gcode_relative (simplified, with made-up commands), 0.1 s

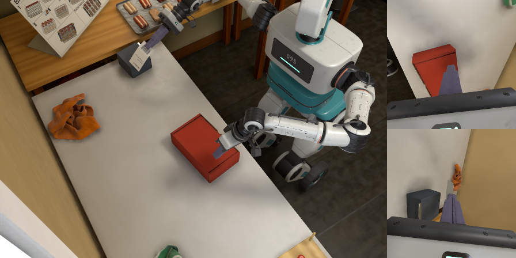R 477 -494 168, 90 -1 -44, 44 0 90, 0. L 586 88 151, 30 -30 -90, 95 1 31, 0. Base. Camera 1054 610 1388, -32 -45 -84, -78 62 -3

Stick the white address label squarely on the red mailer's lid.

T1 G91 G1 X8.7 Y22.5 Z0.7 A0.2 B-0.2 C0.4 S0.0
